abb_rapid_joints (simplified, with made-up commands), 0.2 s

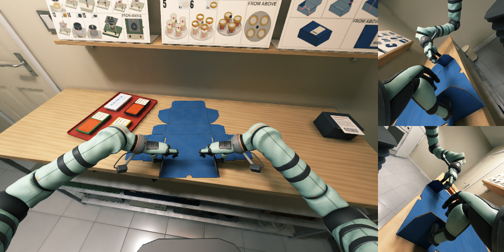R joints 31 39 -23 117 101 -82 -7, 414 -81 54, 5 27 -96, 18 94 28, 27, tips 13 12 90, 13 65 91, 5 37 62. L joints 39 50 -36 117 101 -64 -11, 414 76 53, 5 -27 -96, -16 95 -27, 27, tips 13 -11 91, 13 -66 91, 5 -37 62. Torso joints 245. Base. Head 0 39. Camera 144 -1 512, 70 -1 -72, -1 -100 0
T_ROB_R: MoveAbsJ [30.9,38.5,-22.6,116.9,101.0,-82.3,-7.2], v10, fine, tool0;
T_ROB_R: g_MoveTo 26.7;
T_ROB_R: Set_thumb [12.7,11.9,90.5];
T_ROB_R: Set_index [13.2,65.5,91.2];
T_ROB_R: Set_middle [4.8,37.0,61.9];
T_ROB_L: MoveAbsJ [38.8,50.4,-36.2,117.2,101.2,-64.4,-10.7], v10, fine, tool0;
T_ROB_L: g_MoveTo 27.4;
T_ROB_L: Set_thumb [12.6,-11.3,90.9];
T_ROB_L: Set_index [13.1,-65.8,91.4];
T_ROB_L: Set_middle [5.5,-36.7,62.4];
Set_torso [244.9];
Set_base [0.0,0.0,0.0];
Set_head [-0.4,38.5];

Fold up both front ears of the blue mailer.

T_ROB_R: MoveAbsJ [30.0,35.5,-23.6,116.1,98.0,-80.5,-8.8], v100, fine, tool0;
T_ROB_R: g_MoveTo 19.5;
T_ROB_R: Set_thumb [13.2,16.9,89.8];
T_ROB_R: Set_index [13.7,61.8,90.2];
T_ROB_R: Set_middle [4.8,37.0,59.5];
T_ROB_L: MoveAbsJ [37.5,46.9,-36.4,116.1,98.6,-63.3,-11.6], v100, fine, tool0;
T_ROB_L: g_MoveTo 19.4;
T_ROB_L: Set_thumb [13.7,-17.1,89.9];
T_ROB_L: Set_index [14.0,-61.7,90.5];
T_ROB_L: Set_middle [5.5,-36.7,59.9];
Set_head [-0.4,38.6];
